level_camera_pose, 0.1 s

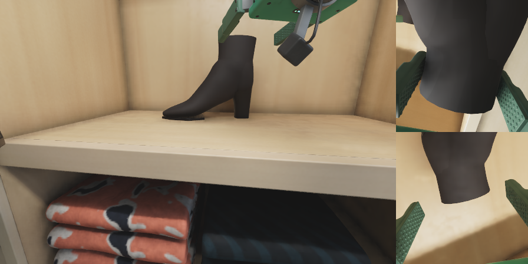R 101 -94 351, -20 18 96, -98 0 -20, 104. L -264 -118 128, 36 18 92, -93 0 37, 81. Base. Head 10 14. Camera 1906, 0 25 97, 100 0 0
R525476338480518596402500480104 L434471282536518592407500537081 B500500500 E500500

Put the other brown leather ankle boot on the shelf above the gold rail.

R523478347480517596402500480104 L434470282536517592407500537072
